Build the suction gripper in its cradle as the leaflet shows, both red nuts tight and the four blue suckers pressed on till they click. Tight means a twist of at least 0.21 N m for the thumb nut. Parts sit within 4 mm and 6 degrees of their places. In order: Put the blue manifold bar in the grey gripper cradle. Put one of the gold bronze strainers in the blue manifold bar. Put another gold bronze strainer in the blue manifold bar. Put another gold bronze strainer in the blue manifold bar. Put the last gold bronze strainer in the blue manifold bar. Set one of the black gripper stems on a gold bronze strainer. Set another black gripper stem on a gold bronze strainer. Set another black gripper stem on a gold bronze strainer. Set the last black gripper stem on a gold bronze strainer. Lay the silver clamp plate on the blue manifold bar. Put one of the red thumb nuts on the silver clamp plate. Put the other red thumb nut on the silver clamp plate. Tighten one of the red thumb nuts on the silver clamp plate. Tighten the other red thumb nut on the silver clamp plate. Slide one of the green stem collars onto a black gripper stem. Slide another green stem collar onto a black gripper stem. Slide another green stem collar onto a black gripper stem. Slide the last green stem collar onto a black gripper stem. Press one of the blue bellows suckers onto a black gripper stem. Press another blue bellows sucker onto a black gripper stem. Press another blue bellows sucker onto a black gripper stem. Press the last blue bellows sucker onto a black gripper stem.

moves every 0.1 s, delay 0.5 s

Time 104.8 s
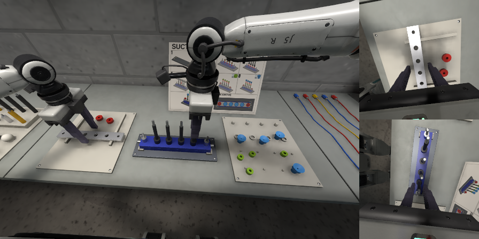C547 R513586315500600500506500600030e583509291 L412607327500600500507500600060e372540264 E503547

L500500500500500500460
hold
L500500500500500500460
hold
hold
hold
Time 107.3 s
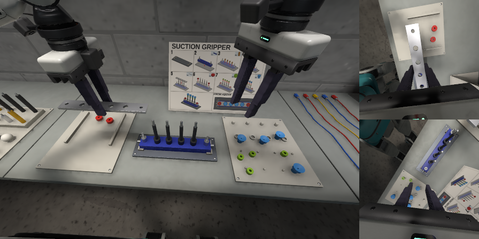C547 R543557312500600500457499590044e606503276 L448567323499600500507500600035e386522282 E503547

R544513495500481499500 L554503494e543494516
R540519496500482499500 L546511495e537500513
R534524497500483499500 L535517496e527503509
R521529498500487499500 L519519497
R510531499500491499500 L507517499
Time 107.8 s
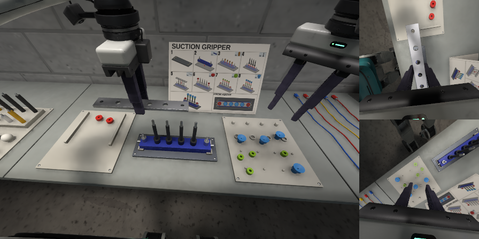C547 R569558309499600501429499570044e622512263 L478562319499600500507500600035e406512294 E503547

R503527500 L501511500
R500519500500499500500
R500510500
R500503500500500500500
L500499500
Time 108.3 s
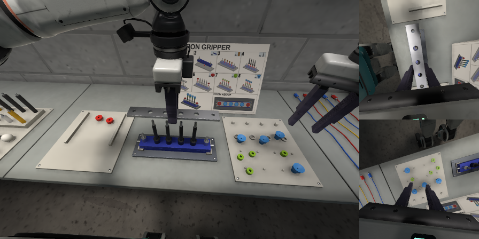C547 R586571308500600500411500546044e631522251 L497570316500600500507500600035e424512301 E503547

hold
hold
L500505500
L500512500
L500517500
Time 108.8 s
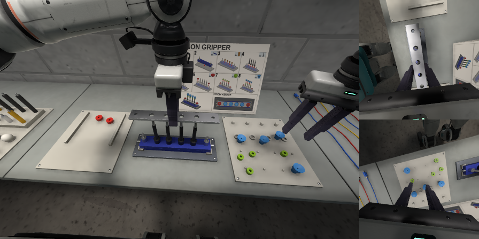C547 R586578308500600500410500544044e632525250 L497572316500600500507500600035e424514301 E503547

L500519500
L500519500
L500517500
L500510500
hold
hold
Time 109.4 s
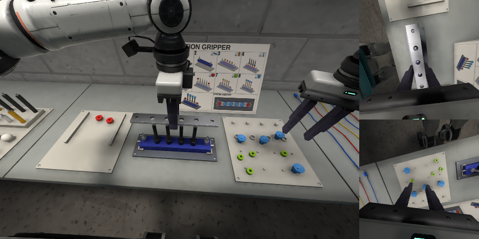C547 R586578308500600500410500544044e632525250 L497576316500600500507500600035e424516302 E503547

hold
L500505500
L500511500
L500517500
L500521499
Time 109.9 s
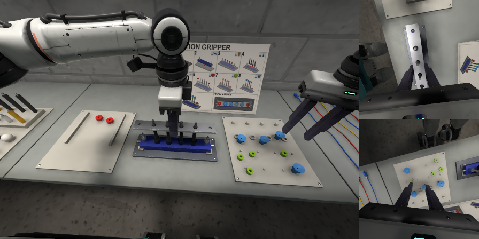C547 R586578308500600500410500544044e632525250 L497583316500600500507500600035e423520302 E503547

L500522500e499507501
L500520500
L500518500
L500517500
L500510500
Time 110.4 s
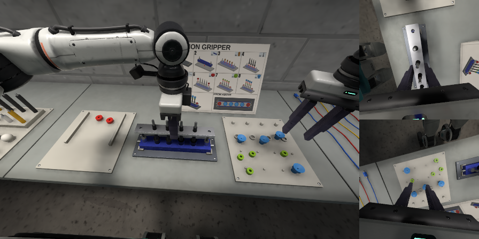C547 R586578308500600500410500544044e632525250 L497589316500600500507500600035e423522303 E503547

hold
L500501500
hold
L500501500500500500517
hold
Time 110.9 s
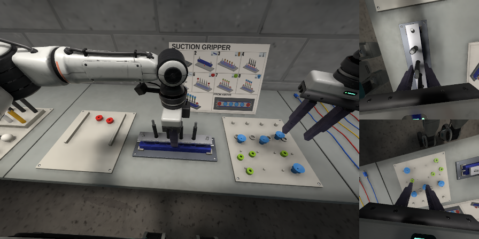C547 R586578308500600500410500544044e632525250 L497600316500600500507500600035e423527303 E503547

hold
hold
hold
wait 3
L500490500
L499478500
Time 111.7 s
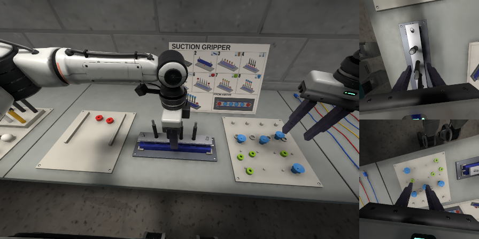C547 R586578308500600500410500544044e632525250 L497600316500600500507500600052e423527304 E503547

L494471500
L485471500500500500496
L470473502
L457476502e461489484
L449481502e457492480
L447487503e458498478
L447491507499500501500e461502477
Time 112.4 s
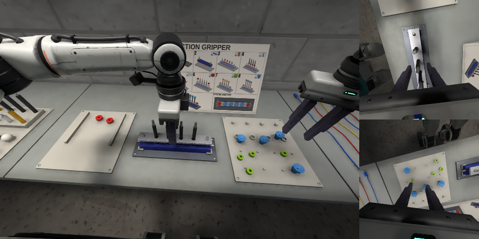C547 R586578308500600500410500544044e632525250 L495590316500600500507500600052e422524303 E503547

L448494511e466504477
L449497517e470506478
L450500522e477508482
L453504527e484505486
L457507532
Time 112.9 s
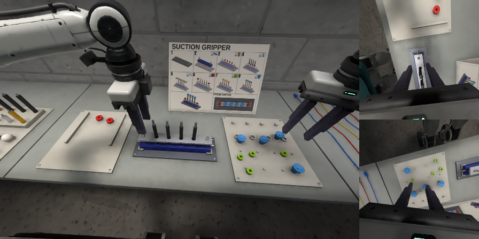C547 R586578308500600500410500544044e632525250 L470580318501600501507499600048e401520294 E503547

L460510535
L462514535
L466521533
L472526528
L482530518
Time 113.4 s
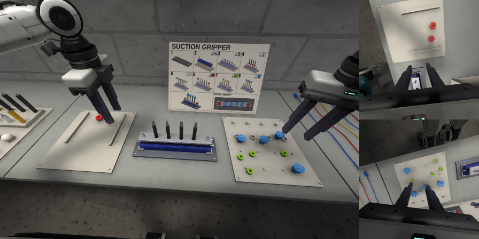C547 R586578308500600500410500544044e632525250 L443580330501600500507500600048e386523282 E503547

L493531509
L499527503
L500520501
L500511500
hold
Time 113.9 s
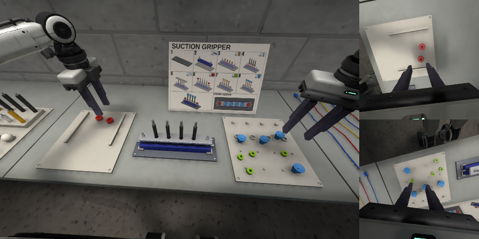C547 R586578308500600500410500544044e632525250 L424590346500600499507501600048e385528282 E503547

hold
hold
hold
L500508500e500500500
L500517500e500502500
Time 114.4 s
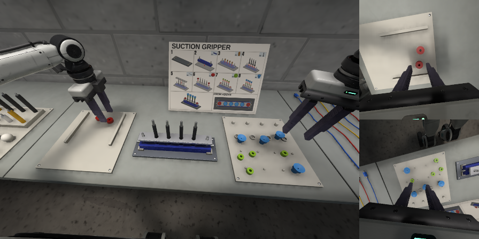C547 R586578308500600500410500544044e632525250 L423601348500600500507500600048e385533283 E503547

L500521500
L501518500
L501511500
hold
hold
L500500500500500500460
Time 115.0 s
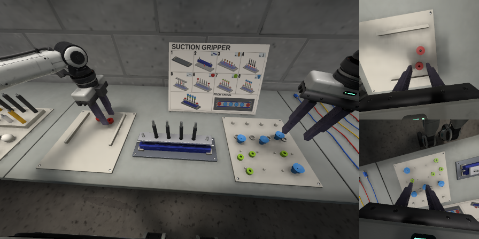C547 R586578308500600500410500544044e632525250 L423606348500600500507500600048e385533283 E503547

L500500500500500500460
L500500500500500500460
hold
hold
L500500500500500500471
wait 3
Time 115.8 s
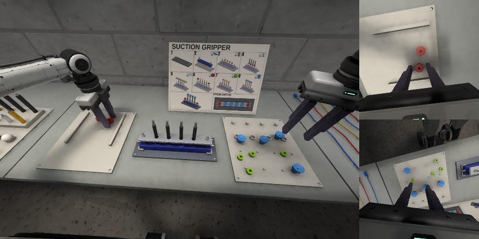C547 R586578308500600500410500544044e632525250 L424610348500600500507500600048e385535283 E503547

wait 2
L500489500
L500476500
L500462500
L503455499
L512455496
L523460493e508480505
L535467489
